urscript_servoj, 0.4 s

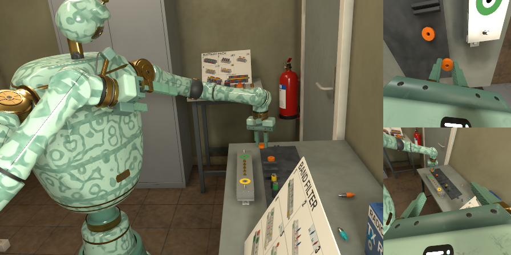R joints 63 46 -34 134 -108 69 -42, 378 -51 1277, 24 90 -36, 90 -7 42, 110. L joints 15 66 -12 79 98 -101 120, 385 582 902, 1 1 -100, -100 -7 -1, 25. Torso joints 391. Camera 879 -628 1469, -54 77 -34, 83 54 -10
servoj([1.1075, 0.8060, -0.5924, 2.3404, -1.8763, 1.2037, -0.7284]) # right
rq_move(0) # right
servoj([0.2627, 1.1584, -0.2127, 1.3756, 1.7107, -1.7704, 2.0998]) # left
rq_move(196) # left
set_torso([0.391])

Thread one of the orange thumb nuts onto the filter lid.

servoj([1.1073, 0.8063, -0.5927, 2.3407, -1.8772, 1.2037, -0.7277]) # right
servoj([-0.0810, 1.3708, -0.0898, 1.7767, 1.8017, -1.6242, 2.2286]) # left
rq_move(255) # left
